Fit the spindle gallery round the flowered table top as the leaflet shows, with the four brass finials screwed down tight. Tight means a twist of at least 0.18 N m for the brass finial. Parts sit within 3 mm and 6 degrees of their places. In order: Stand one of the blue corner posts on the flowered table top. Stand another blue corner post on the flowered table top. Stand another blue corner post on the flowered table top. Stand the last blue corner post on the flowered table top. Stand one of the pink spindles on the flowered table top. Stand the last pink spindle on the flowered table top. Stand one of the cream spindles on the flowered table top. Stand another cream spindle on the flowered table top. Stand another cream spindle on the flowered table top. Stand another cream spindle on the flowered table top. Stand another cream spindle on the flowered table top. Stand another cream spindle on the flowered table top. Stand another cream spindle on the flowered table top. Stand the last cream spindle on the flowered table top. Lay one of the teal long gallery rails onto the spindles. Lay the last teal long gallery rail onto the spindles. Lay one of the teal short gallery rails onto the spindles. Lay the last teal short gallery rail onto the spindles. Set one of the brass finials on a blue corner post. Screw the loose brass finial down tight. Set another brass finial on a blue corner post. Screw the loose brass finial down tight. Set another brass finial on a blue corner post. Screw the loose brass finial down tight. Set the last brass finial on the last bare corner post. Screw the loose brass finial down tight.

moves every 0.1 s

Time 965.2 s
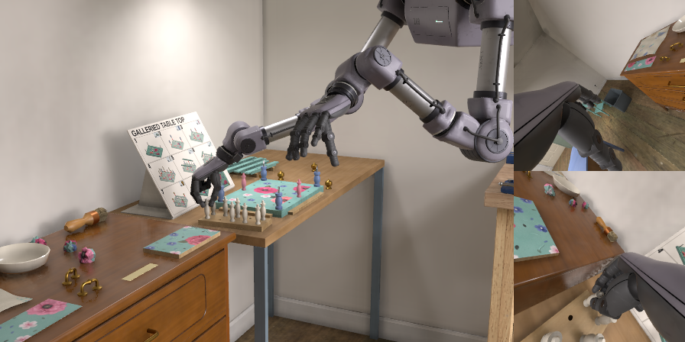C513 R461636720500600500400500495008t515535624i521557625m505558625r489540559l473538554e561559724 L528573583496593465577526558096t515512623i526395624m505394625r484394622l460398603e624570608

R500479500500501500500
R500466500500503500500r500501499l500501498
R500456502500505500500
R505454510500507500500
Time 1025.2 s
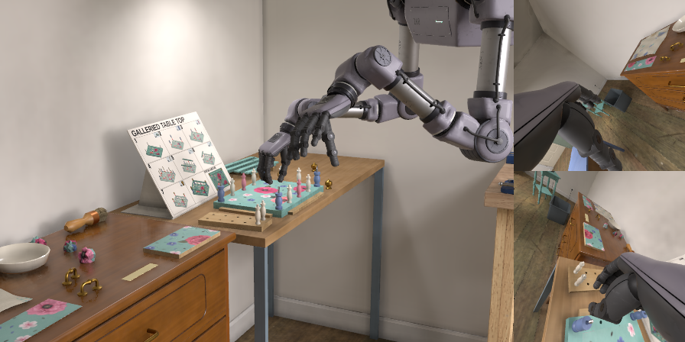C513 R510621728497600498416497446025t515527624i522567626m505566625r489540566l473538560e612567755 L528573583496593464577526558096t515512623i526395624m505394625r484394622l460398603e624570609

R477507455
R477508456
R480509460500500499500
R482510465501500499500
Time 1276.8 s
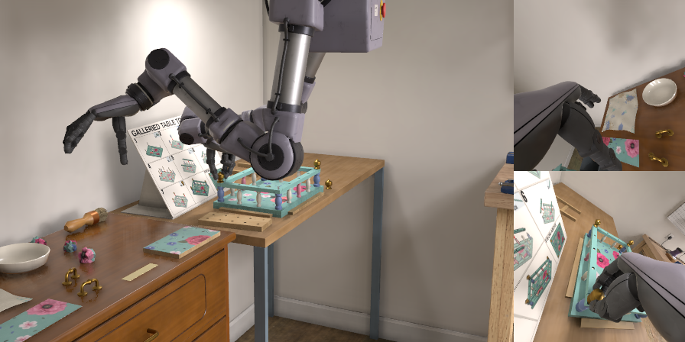C513 R469625762499600500576500565017t514530624i522562625m505561625r488543556l472540551e519563705 L413573599479593471596526513096t515512623i526395624m505394625r484394622l460398603e509570574

R499500500500515500500
R499500500500515499500
R499500500499515499500
R500500500499516500500
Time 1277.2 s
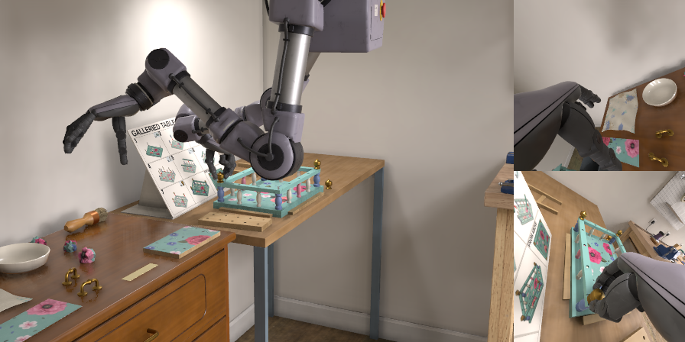C513 R469625762500600500588500547017t514531624i522562625m505561625r488543556l472540551e514560708 L413573599479593471596526513096t515512623i526395624m505394625r484394622l460398603e509570574

R500500500500515500500
R500500500500515500500
R500500500500515500500
R500500500500515500500
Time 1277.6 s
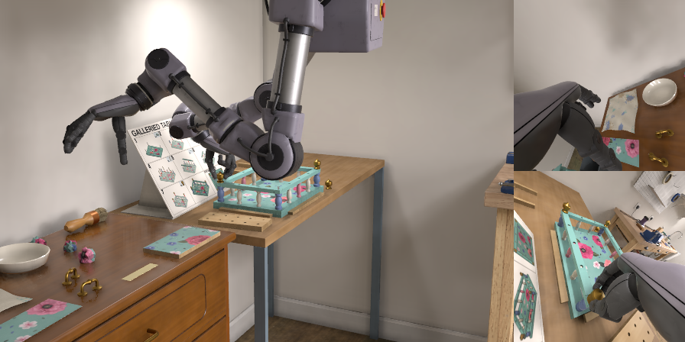C513 R469625762499600500596500529017t514530624i522562625m505561625r488543556l472540551e510557711 L413573599479593471596526513096t515512623i526395624m505394625r484394622l460398603e509570574

R499500500499515500500
R500500500499514500500
R500500500500509500500
R500500500500504500500t508541479m500478488l500501500
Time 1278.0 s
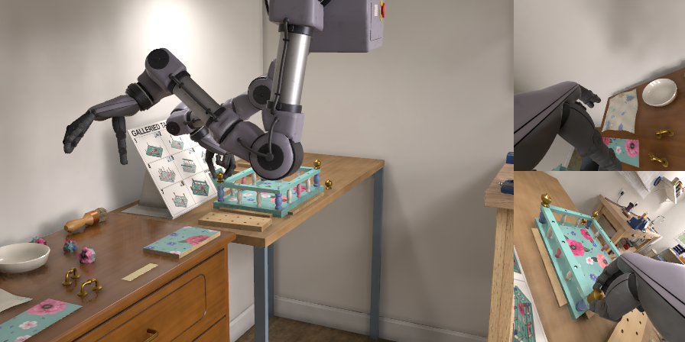C513 R469625762500600500600500509017t514530624i522562625m505561625r488543556l472540551e506554714 L413573599479593471596526513096t515512623i526395624m505394625r484394622l460398603e509570574

hold
hold
R499500500500499500500t505532486i499484494m500483491
Rt501512497i500494499m500494498
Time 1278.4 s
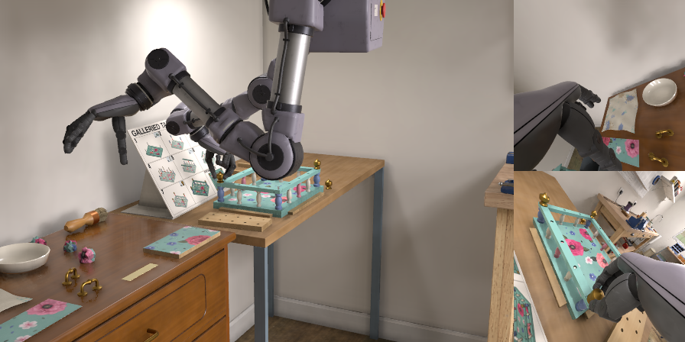C513 R469625762500600500600500508017t515530624i522562625m505561625r488543556l472541551e506554714 L413573599479593471596526513096t515512623i526395624m505394625r484394622l460398603e509570574

R499500500500499500500t499500500i500501500m500501500
R499500500500499500500t500499500
R500500500500497500500
R500500500500494500500t500499500i500500499m500500499
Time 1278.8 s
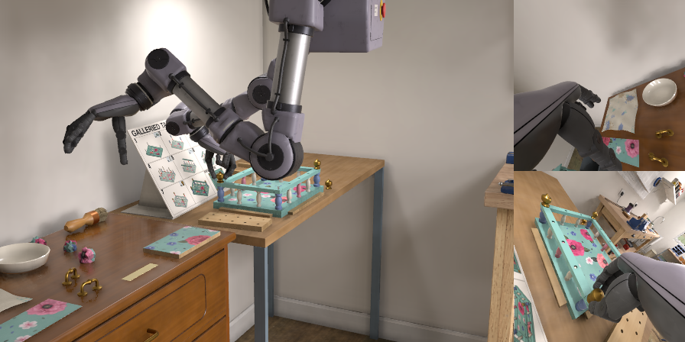C513 R469625762500600500599500511021t515528624i522565625m505563625r488543556l472541551e506554714 L413573599479593471596526513096t515512623i526395624m505394625r484394622l460398603e509570574

R500500500500485500500t500497500i500502500m500502500
R499500500500475500500t500494500i501505500m500506500r500499503l500499502
R499501500500462500500t500496500i501506500m500506500r500499505l500499504
R500501500500452500500t500499500i500503500r500499505l500499504
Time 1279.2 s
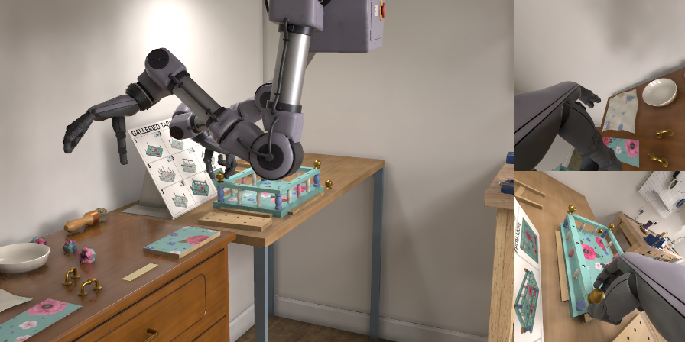C513 R468625762500600499591500543031t515524625i522569625m505569625r488542559l472540553e512559709 L413573599479593471596526513096t515512623i526395624m505394625r484394622l460398603e509570574

R501501499501446500500i500499500m500501500r500499505l500499505
R501501499501445500500t500502500m500499500r500499504l500499504
R500501499500445501500r500499504l500499503
R500500500500445501500m500499500l500499502
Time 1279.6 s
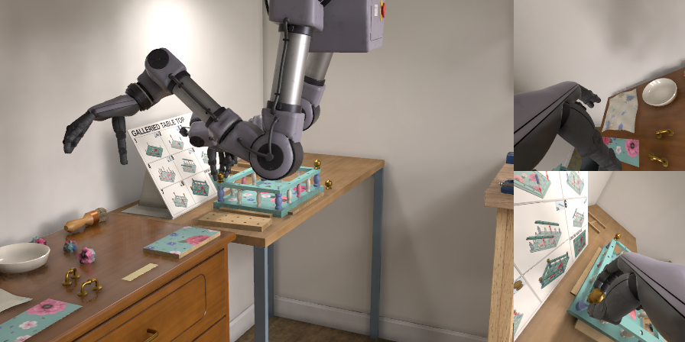C513 R468625762500600499537501593029t515525625i522568625m505569625r489541565l473538558e531568701 L413573599479593471596526513096t515512623i526395624m505394625r484394622l460398603e509570574

R501500500501445501500
R501500499501446501500
R500500499500446501500
R501500500499446501500
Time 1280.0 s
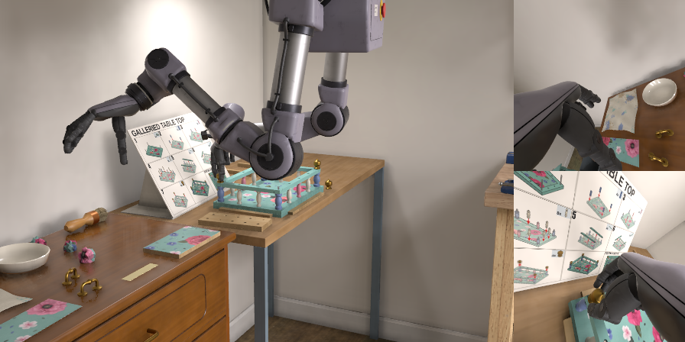C513 R468625762501600500471500596028t515525625i522568625m505569625r489541566l473538559e551570702 L413573599479593471596526513096t515512623i526395624m505394625r484394622l460398603e508570574

R501500500499445501500
R501499500499446501500
R500499500499446501500
R500499501499445501500
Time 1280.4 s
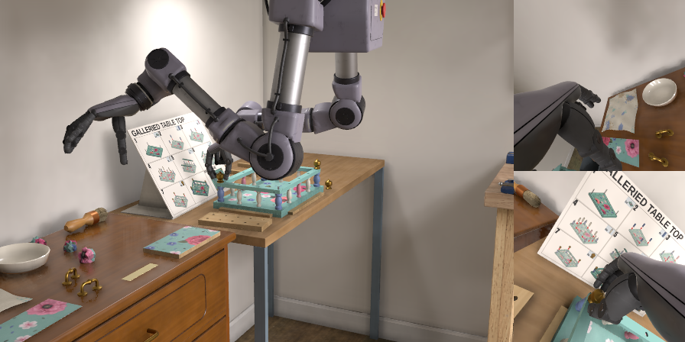C513 R469625761501600501408501539028t515525625i522568625m505569625r489541566l473538559e563566716 L413573599479593471596526513096t515512623i526395624m505394625r484394622l460398603e509570574

R500500501499446501500
R500500501498446500500
R500499501498446500500
R500498501498445500500
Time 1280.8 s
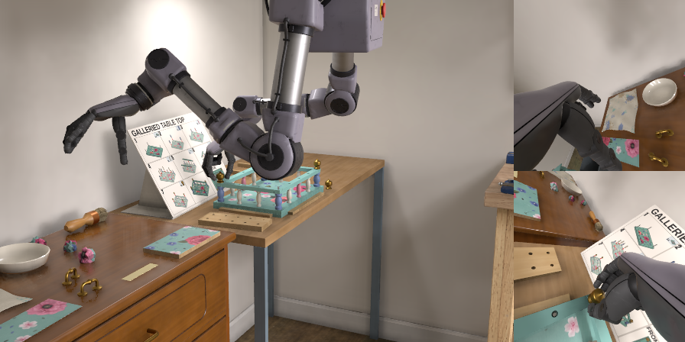C513 R469626762501600502407502464028t515525625i522568625m505569625r489541566l473538559e558559733 L413573599479593471596526513096t515512623i526395624m505394625r484394622l460398603e509570574

R500498500498446500500
R500499500498446500500
R500499500498445500500
R500499500499447499500
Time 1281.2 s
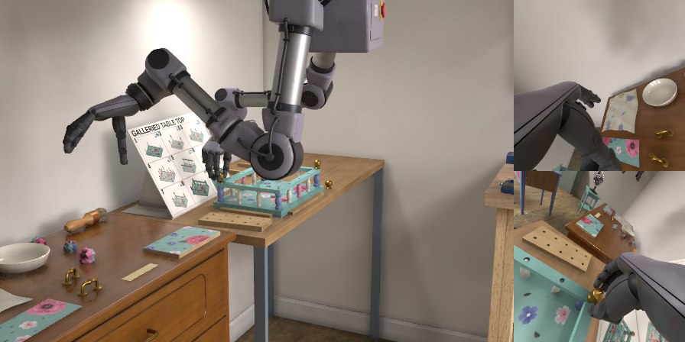C513 R469626762499600501457501410028t515525625i522568625m505569625r489541566l473538559e537555737 L413573599479593471596526513096t515512623i526395624m505394625r484394622l460398603e509570574

R499498499499457499500
R499498498499469498500
R501499499499484498500
hold
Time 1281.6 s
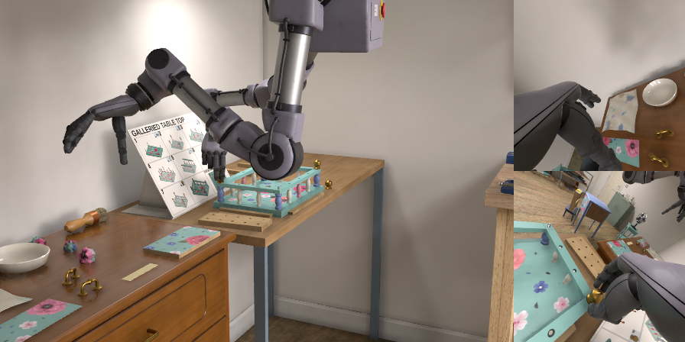C513 R469625762499600500502500400028t515525625i522568625m505569625r489541566l473538559e520551735 L413573599479593471596526513096t515512623i526395624m505394625r484394622l460398603e509570574

R501499500500499499500
hold
hold
Rt500502500i500499500m500499500
R500501500t500505500i500496500m500495500
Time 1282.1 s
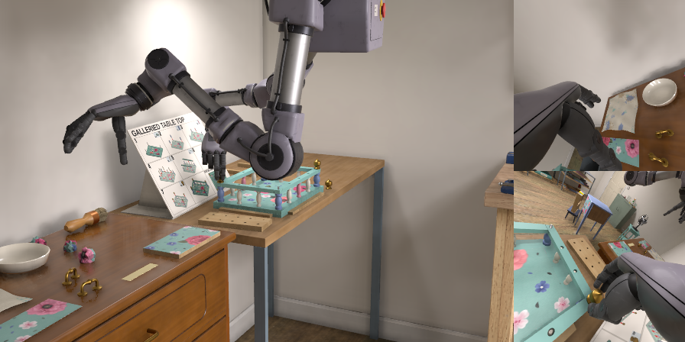C513 R469625762500600500503500400028t515526625i522568625m505568625r489541566l473538559e520551735 L413573599479593471596526513096t515512623i526395624m505394625r484394622l460398603e509570574

R500501500500501500500t500505500i500496500
Rt500501500i500495500m500495500
R500500500500501500500i500495500m500495500
Rt500502499i500499500m500499500
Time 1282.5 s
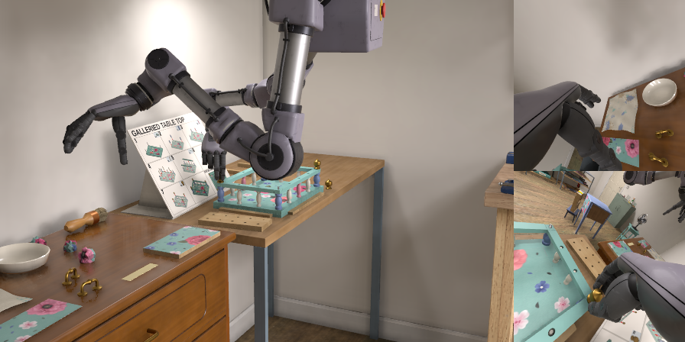C513 R469625762500600500502500400021t515527625i522564626m505563625r489541566l473538559e520551735 L413573599479593471596526513096t515512623i526395624m505394625r484394622l460398603e509570574

R500500500500501500500t501519495i500494498m500494497r500500499l500500499
Rt503534486i499486494m500487493r500500497l500500497
R500500500500501500500t506542479i498479491m500481490
Rr500500497
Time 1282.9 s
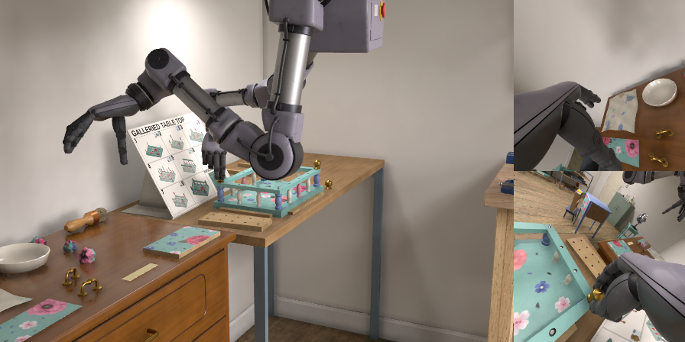C513 R469625762500600500501500400017t514531624i522563625m505562625r489541563l473538557e520551736 L413573599479593471596526513096t515512623i526395624m505394625r484394622l460398603e509570574

R499500499500502500500m500481490r500500497l500500498
R499500499500504500500l500500498
R500499499500509500500r500500497l500500498
R500499498500514500500l500501498
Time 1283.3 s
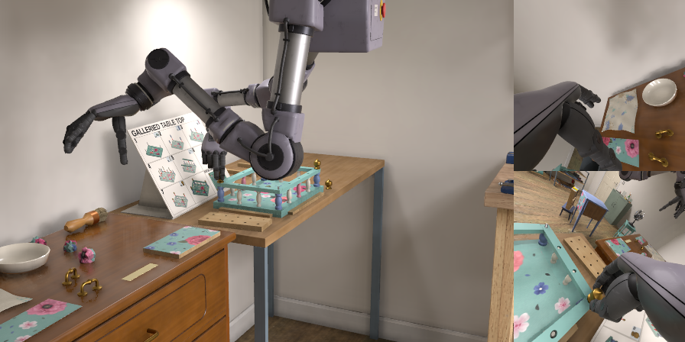C513 R469625762500600500495500400017t514531624i522563625m505562625r489541560l473538554e522551736 L413573599479593471596526513096t515512623i526395624m505394625r484394622l460398603e509570574

R500500498500517500500r500501497l500501498
R499500499500517500500
R499500499499517501500r500501498l500501498
R499500499500518501500
